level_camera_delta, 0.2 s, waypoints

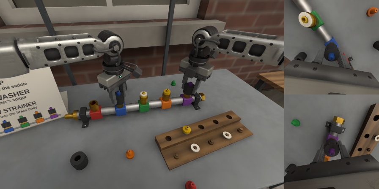R 203 330 426, 1 100 1, 69 0 -72, 40. L -93 330 366, -1 100 0, -58 -1 -81, 40. Base. Camera 1248, 0 65 76, 100 0 0

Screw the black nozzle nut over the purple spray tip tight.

R496500496499559501494 L502500499500555499494 B500500500
